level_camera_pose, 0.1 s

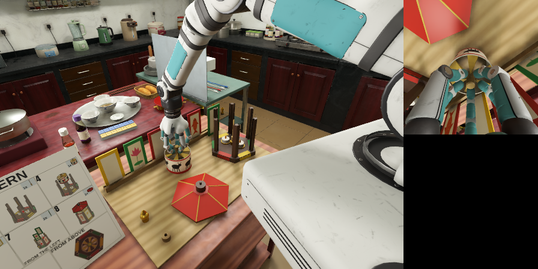R -118 537 704, 0 100 0, -61 0 80, 30, tips 0 -23 146, 22 -7 146, 14 19 146, -13 18 147, -22 -7 147. Base. Camera 642, -2 56 83, 100 3 0
R470634426500600500439500580030t500500500i500500500m500500500r500500500l500500500 B500500500

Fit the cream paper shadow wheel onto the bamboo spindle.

R470634426500600500439500580028t500501500i499501500m499499500r501498500l502501500
